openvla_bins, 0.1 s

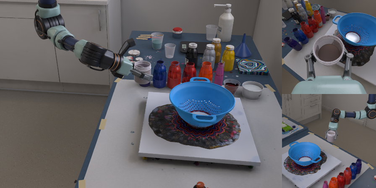R 15 -80 1253, 78 25 57, 41 48 -77, 62. Base. Camera 795, 1 -85 -52

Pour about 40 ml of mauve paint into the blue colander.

144 131 118 126 127 129 138 128 128 128
